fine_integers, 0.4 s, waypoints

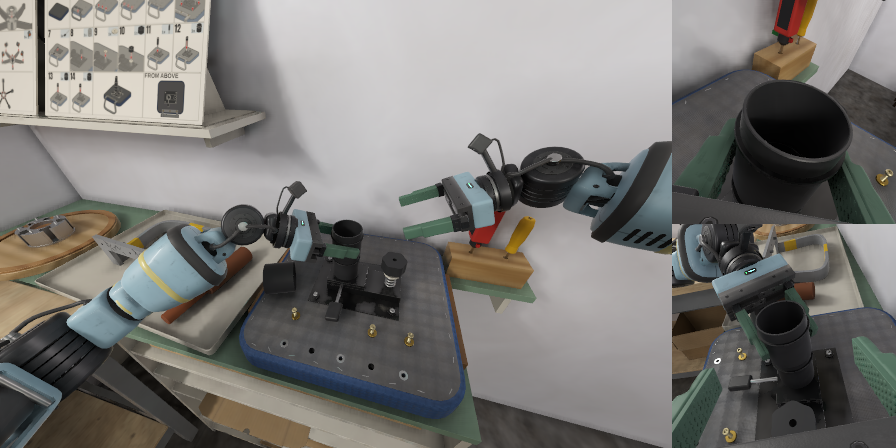R 538 -135 260, 15 90 -41, 99 -16 0, 100. L 554 -25 180, 19 -91 -36, -98 -21 2, 62. Base. Head 0 35. Camera 185 0 486, 82 0 -57, 0 -100 0
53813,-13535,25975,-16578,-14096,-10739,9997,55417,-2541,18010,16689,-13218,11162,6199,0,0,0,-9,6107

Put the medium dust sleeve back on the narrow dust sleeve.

53807,-13530,25986,-16549,-14265,-10664,9997,55429,-2521,17052,16694,-13216,11163,5206,-4,23,5,-5,6107
